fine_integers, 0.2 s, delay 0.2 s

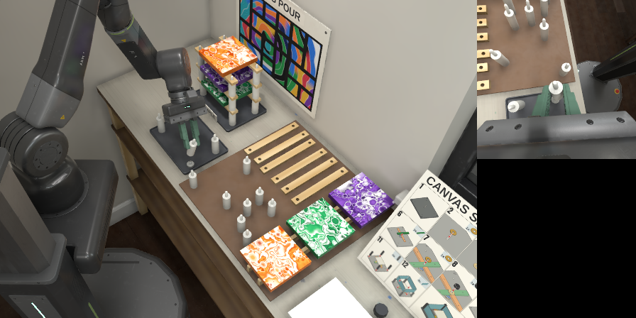R 240 -330 914, -52 -17 -84, -51 85 15, 20. Base. Camera -627 -461 1919, 63 0 -78, 0 -100 0
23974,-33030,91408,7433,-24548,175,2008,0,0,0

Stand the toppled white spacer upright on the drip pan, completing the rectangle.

25166,-31755,90905,4694,-23468,1584,43,-24,8,2
